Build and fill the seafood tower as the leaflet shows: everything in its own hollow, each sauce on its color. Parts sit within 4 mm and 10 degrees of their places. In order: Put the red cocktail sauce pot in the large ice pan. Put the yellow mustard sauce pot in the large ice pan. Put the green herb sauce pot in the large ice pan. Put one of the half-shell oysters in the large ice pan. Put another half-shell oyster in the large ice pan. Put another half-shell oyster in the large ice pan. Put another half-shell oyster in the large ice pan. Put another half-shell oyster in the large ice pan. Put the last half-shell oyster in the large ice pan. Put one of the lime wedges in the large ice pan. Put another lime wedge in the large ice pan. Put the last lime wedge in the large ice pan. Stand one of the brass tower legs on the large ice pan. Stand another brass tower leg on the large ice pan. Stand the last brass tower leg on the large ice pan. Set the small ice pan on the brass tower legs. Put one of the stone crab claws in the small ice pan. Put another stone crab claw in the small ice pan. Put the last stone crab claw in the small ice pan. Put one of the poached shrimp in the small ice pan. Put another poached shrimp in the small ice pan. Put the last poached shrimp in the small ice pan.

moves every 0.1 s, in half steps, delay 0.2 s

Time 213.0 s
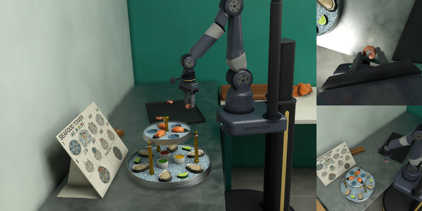C518 R529642673500600501446499584042e585523685

R460478375497480500500
R462480376498480499500
R462482374498478499500
R460486375497480500500
R462490379497482500500
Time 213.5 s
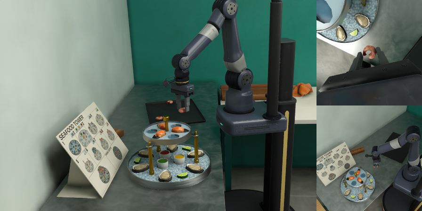C518 R519636640500600501431499572042e574526673

R466494387498486499500
R474500416498490499500
R482504448497494500500
R491502475
hold
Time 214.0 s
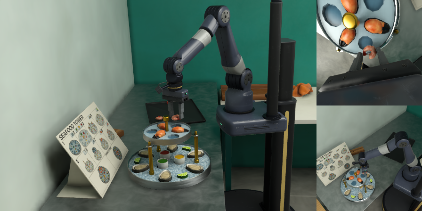C518 R511634612501600500421500562042e565533659

hold
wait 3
R502498504
hold
hold
hold
